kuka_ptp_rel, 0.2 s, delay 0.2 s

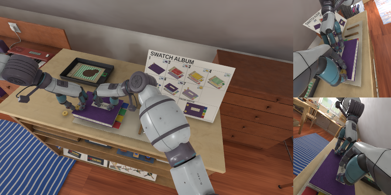R joints 87 37 -59 95 107 -66 -54, 694 3 100, -4 29 -96, -13 95 29, 26, tips 21 35 154, 30 81 154, 6 81 154. L joints 124 57 -107 122 69 -43 25, 637 119 93, 0 2 -100, -66 75 1, 13, tips 23 -41 153, 34 -76 155, 8 -73 154. Torso joints 407. Base. Camera 369 -301 672, 61 19 -77, 37 -92 7

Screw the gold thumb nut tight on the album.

R: PTP_REL {A1 0.27, A2 0.03, A3 0.09, A4 0.14, A5 0.01, A6 -0.09, A7 0.22}
R: GRIP(31.8)
L: PTP_REL {A1 -1.34, A2 -1.04, A3 2.41, A4 -3.60, A5 13.38, A6 -3.22, A7 -21.06}
L: GRIP(0.0)
SET_torso({t1 -2.4})
